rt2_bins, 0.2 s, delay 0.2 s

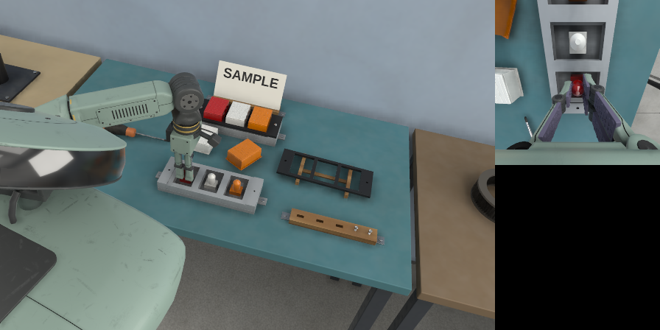R 645 82 47, 0 0 -100, -98 -20 0, 17. Base. Camera -64 -344 894, 67 25 -70, 43 -90 10

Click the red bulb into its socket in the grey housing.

0 128 128 128 128 128 128 179 128 128 128
